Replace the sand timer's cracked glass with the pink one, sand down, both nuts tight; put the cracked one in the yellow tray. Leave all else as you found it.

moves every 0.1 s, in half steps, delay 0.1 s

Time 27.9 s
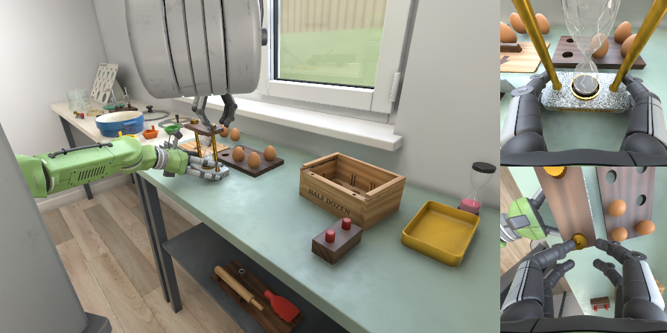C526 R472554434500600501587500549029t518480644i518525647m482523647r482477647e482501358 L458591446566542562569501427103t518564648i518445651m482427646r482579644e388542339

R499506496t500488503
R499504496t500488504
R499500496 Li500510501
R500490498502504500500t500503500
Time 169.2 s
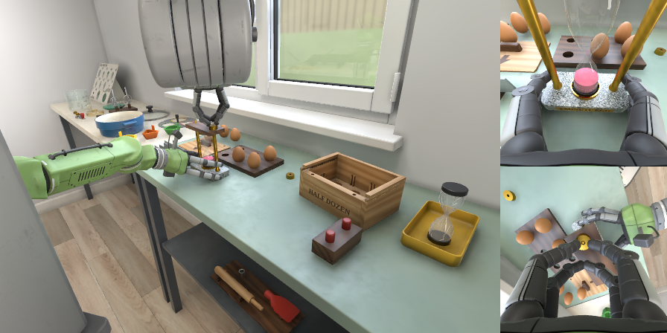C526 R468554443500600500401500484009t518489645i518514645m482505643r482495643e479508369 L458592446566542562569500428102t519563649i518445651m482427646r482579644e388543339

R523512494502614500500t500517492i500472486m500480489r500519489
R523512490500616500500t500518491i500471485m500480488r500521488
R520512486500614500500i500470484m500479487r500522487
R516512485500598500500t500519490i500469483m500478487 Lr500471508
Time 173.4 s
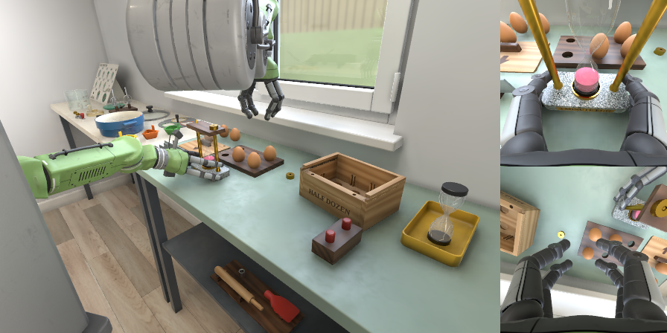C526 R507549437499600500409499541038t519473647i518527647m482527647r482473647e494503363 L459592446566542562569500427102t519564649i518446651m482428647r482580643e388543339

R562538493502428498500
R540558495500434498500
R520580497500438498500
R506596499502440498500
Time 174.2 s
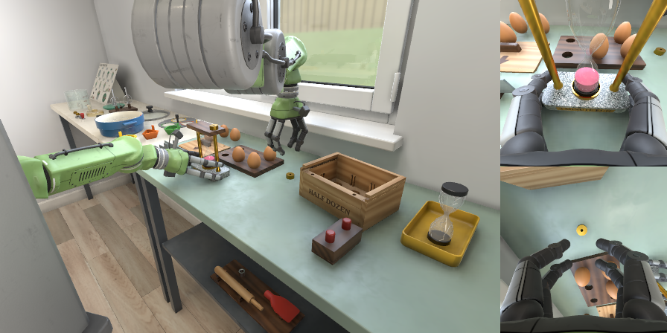C526 R522577436500600500415499448038t519473647i518527647m482527647r482473647e499511363 L459592446566542562569500427102t519564649i518446651m482428647r482580643e388543339

R498544498502476498500
R498526498502486500500 Lm500523505
R498510498
R497502496500498500500 Li500516501
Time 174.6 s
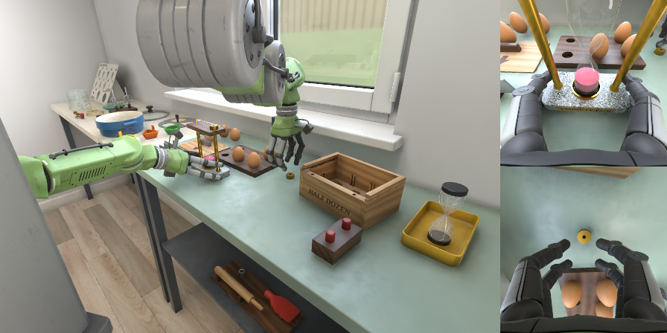C526 R522588436500600500427500432038t519473647i518527647m482527647r482473647e499514363 L459592446566542562569500427102t519564649i518446651m482428647r482580643e388543339

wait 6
Lm500522505
hold
hold
R500506498
R499512496
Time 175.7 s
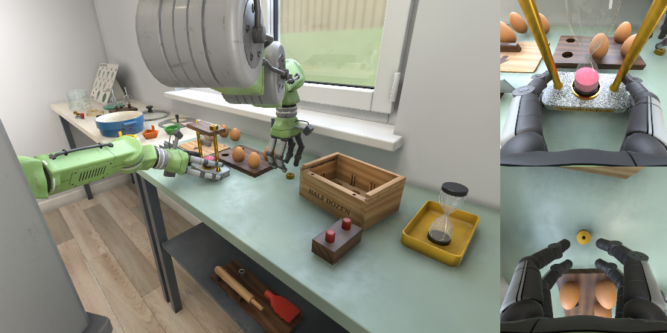C526 R522589436500600500427500431038t519473647i518527647m482527647r482473647e499514363 L459592446566542562569500427102t519564649i518446651m482428647r482580643e388543339

R499518496
R499522496
R499522496
R500514498
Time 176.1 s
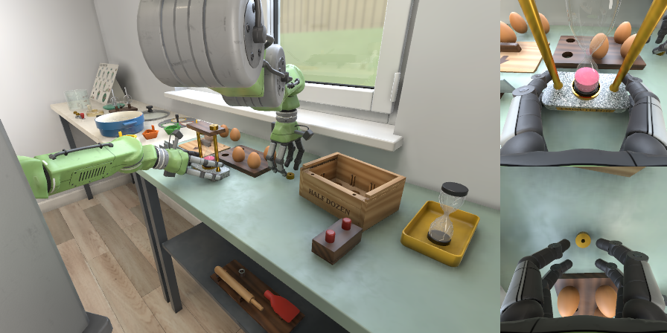C526 R522593436500600500427500431038t519473647i518527647m482527647r482473647e499516363 L459592446566542562569500427102t519564649i518446651m482428647r482580643e388543339

R500508498 Lr500469509
hold
hold
Rt500503500i500497500m500497500r500503500
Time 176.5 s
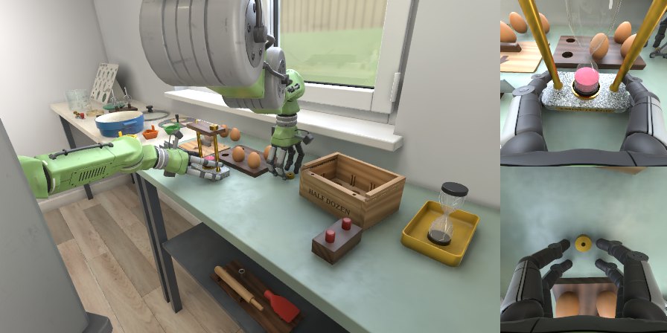C526 R522595436500600500427500431038t519473647i518527647m482527647r482473647e500516363 L459592446566542562569500427102t519564649i518446651m482428647r482580643e388543339

Rt500509500i500491500m500491500r500508500
Rt500502499i500498499m500497499r500502499
Rt500506498i500492498m500491498r500508498
Rt500504500i500496500m500496500r500504500
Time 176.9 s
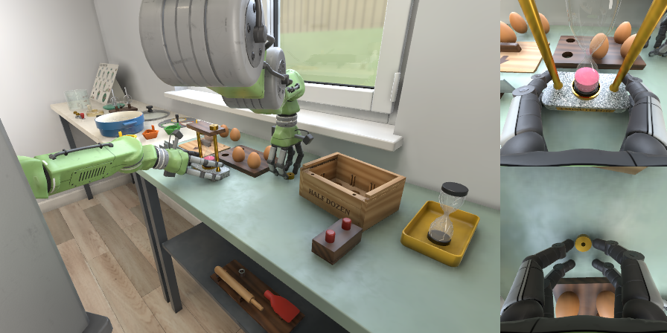C526 R522595436500600500427500431028t519478646i518521646m482521646r482478646e500516363 L459592446566542562569500427102t519564649i518446651m482428647r482580643e388543339

Rt500503501r500503501
Rt500498501i500502501m500498501r500503501
Rt500502499i500496499m500497499r500503499
Rt500507497i500490496m500491496r500509496
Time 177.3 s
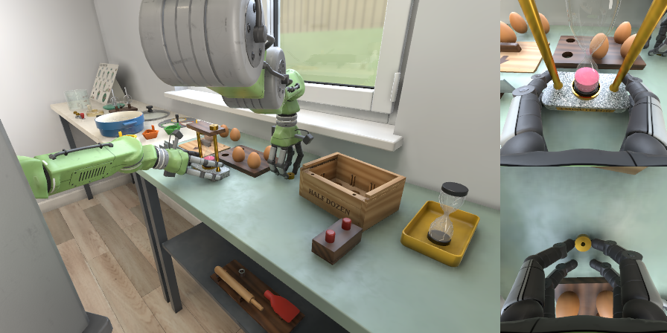C526 R522595435500600500427500431024t519480647i518520647m482517647r482482647e500516363 L459592446566542562569500427102t519564649i518446651m482428647r482580643e388543339

Rt500513496i500482494m500484494r500515494
Rt500512496i500483494
Rm500492497
hold
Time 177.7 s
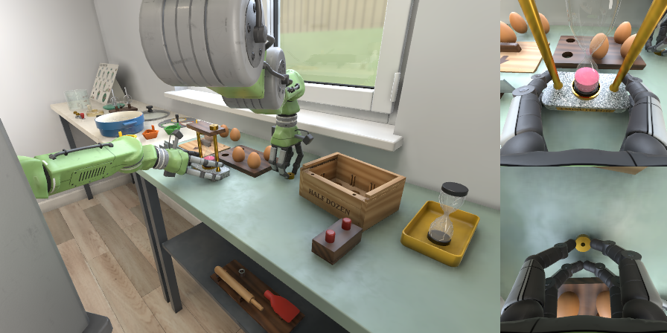C526 R522595436500600500427500431019t519482646i518517646m482505643r482493642e500516363 L459592446566542562569500427102t519564649i518446651m482428647r482580643e388543339

hold
R500490498
R500482498500498500500
R500468498500492500500
R498456498500482500500 Lm500521505
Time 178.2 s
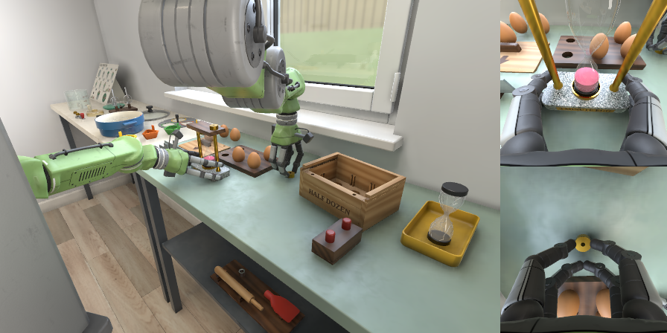C526 R522593436500600500428500431019t519482646i518517646m482505643r482493642e500516363 L459592446566542562569500427102t519564649i518446651m482428647r482580643e388543339

R500436498500472500500 Lr500468509
R500420498500464500500
R500404498500456500500e500454498 Le500502502
R498396498500452500500e500446502
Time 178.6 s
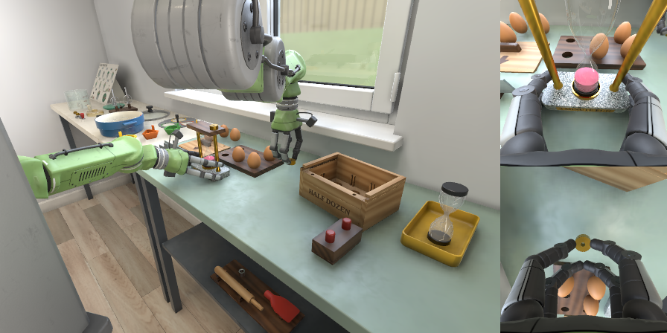C526 R522581436500600501442500419019t519482646i518517646m482505643r482493642e499512362 L459592446566542562569500427102t519564649i518446651m482428646r482580643e388543339

R498392498498452500500
R498396498498452500500
R490412500498450500500
R478428504500446500500
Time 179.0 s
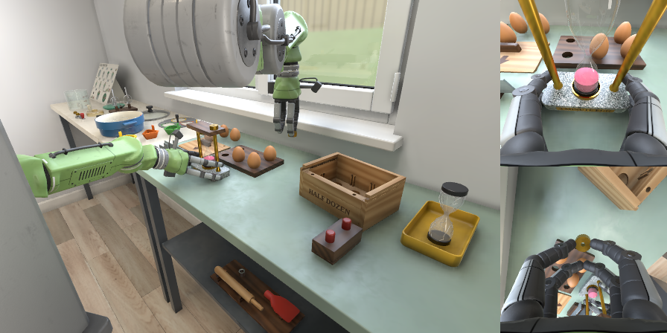C526 R522559435500600501473500404019t519482646i518517646m482505643r482493642e499501361 L459592446566542562569500427102t519564649i518446651m482428646r482580643e388542339

R457452510500436498500e485480509
R437472513500426498500e478496512
R418488519498414500500e472500515 Li500516501
R405496523498406500500e469492518
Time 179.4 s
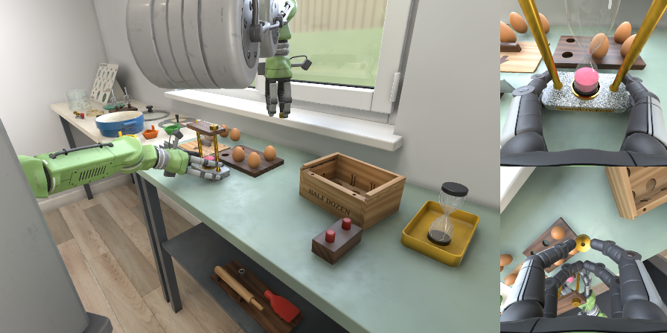C526 R514548438501600501519500402019t519482646i518517646m482505643r482493642e496496363 L459592446566542562569500427102t519564649i518446651m482428646r482580643e388543339

R401498524500402500500
R400498522500400502500e465496518
R400500522500400502500
R401498524500402500500
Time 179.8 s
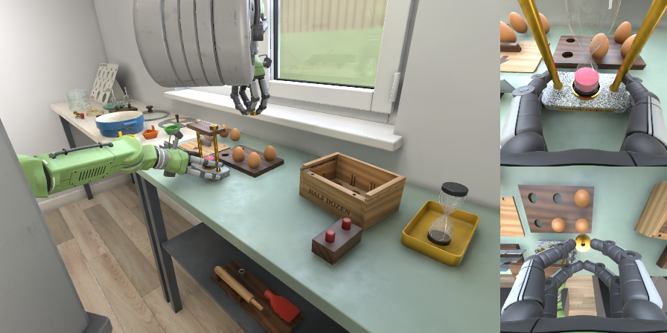C526 R494548443500600500578500438019t519482646i518517646m482505643r482493642e489495366 L459592446566542562569500427102t519564649i518446651m482428646r482580643e388543339

R403496523500402500500e462492527
R402498521500402502500e462502529
R406498521500406502500e462500527 Le500498502
R416498519502414502500
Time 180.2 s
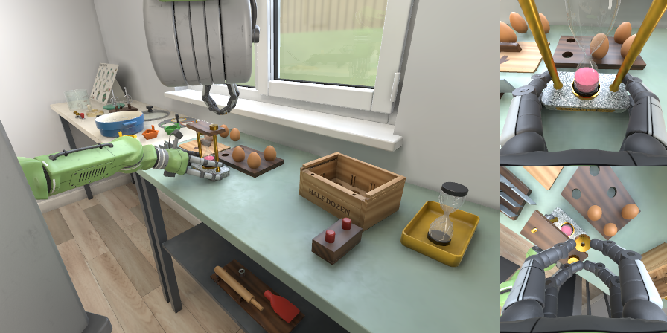C526 R473548448501600499600499505019t519482646i518517646m482505643r482493642e481493372 L459592446566542562569500427102t519564649i518446651m482428646r482580643e387544339

R431498514502430502500e469492522
R449502509500446502500e477498518
R468504506500464502500e486502513
R484510503500478500500e493504507
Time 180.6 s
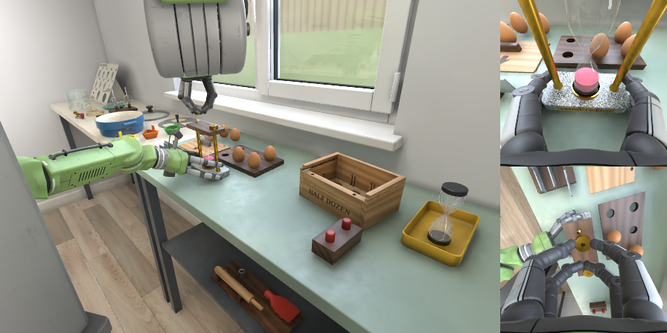C526 R458548452500600500584500555019t519482646i518517646m482505643r482493642e474492377 L458592446566542562569500427102t519564649i518446651m482428646r482580643e388544339

R496514499502490500500
R500514498
R501510496
hold
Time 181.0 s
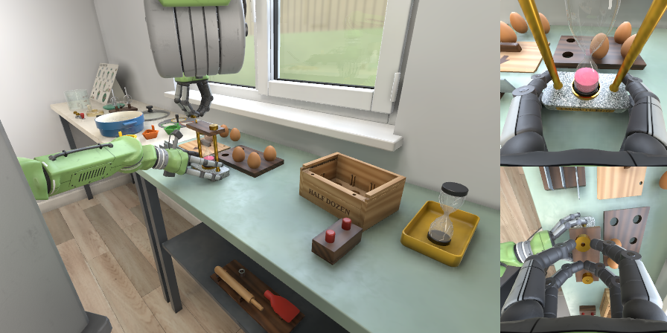C526 R455551453501600500577499563019t519482646i518517646m482505643r482493642e473493377 L458592446566542562569500427102t519564649i518446651m482428646r482580643e387544339

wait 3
R502498498 Li500515501r500467509
R504498497
hold
Lm500521505
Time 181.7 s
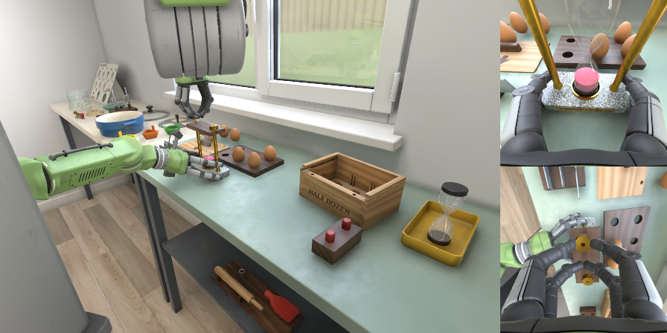C526 R456552453500600500578499563019t519482646i518517646m482505643r482493642e473494377 L458592446566542562569500427102t519564649i518446651m482428646r482580643e387544339

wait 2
R502500500
R504502501
R504504501
R502506500
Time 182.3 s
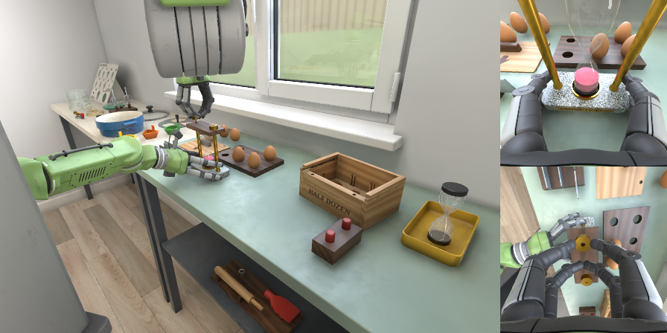C526 R456552453501600500578499563019t519482646i518517646m482505643r482493642e473494377 L459592446566542562569500427102t519564649i518446651m482428646r482580643e387544339

R502508498
R501508496
R501510496
R502510498
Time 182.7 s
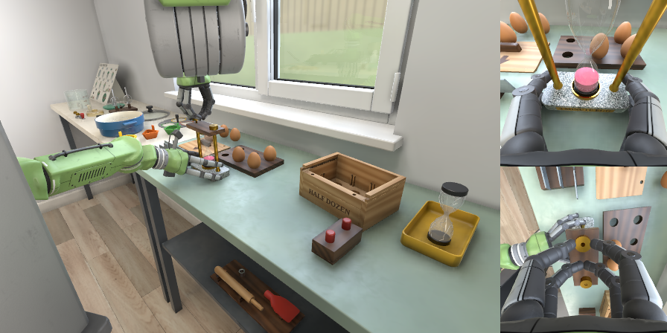C526 R456554453501600500578499563019t519482646i518517646m482505643r482493642e473494378 L459592446566542562569500427102t519564649i518445651m482428646r482579643e387544339

R500504500
hold
hold
R497498496500528500500 Lm500521505
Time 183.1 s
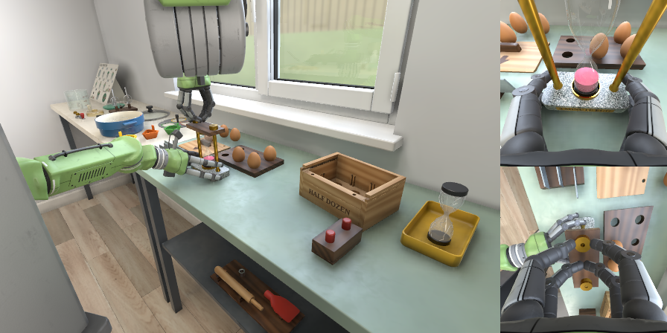C526 R456555453500600500578500563019t518482646i518517646m482505643r482493642e473495378 L459592446566542562569500427102t519564649i518445651m482428646r482579643e388544339

R493498495500560502500
R487498494500590500500
R484498493500608500500
R481498497500618500500
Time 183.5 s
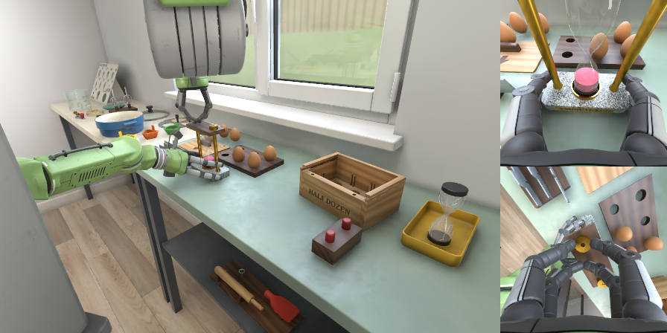C526 R455555452500600500598500520019t518482646i518517646m482505643r482493642e473497377 L459592446566542562568500427102t519564649i518445651m482428646r482579643e388544339

R482498501500620500500
R482498503500618500500
R483498507502618500500
R486498511502618500500
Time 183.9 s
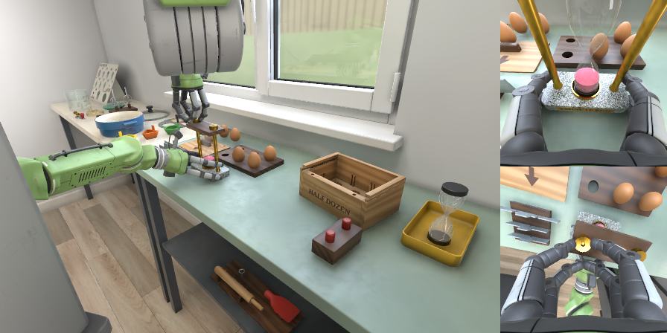C526 R451555453500600500579500439019t518482646i518517646m482505643r482493642e471501378 L459592446566542562569500427102t519564649i518445651m482428646r482579643e388544339

R490498512500618500500
R493498516500618502500i500484494m500496498r500504499
R497498517500618500500
R501498516500618500500
